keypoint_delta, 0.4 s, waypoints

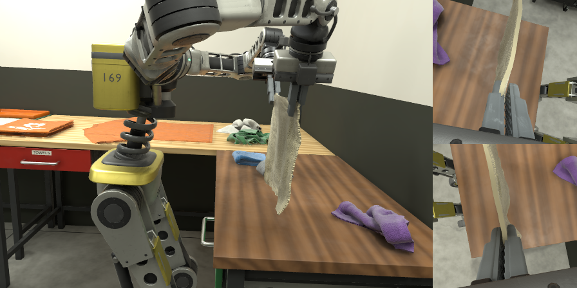R 168 87 733, 0 93 38, 100 -1 1, 3. L 163 89 964, 1 81 -59, -100 0 -2, 4. Base. Camera 1184, 1 22 97, 100 -5 0

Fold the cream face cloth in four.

R497503500505501499496501499 L497504500494500501503500501 B500500500
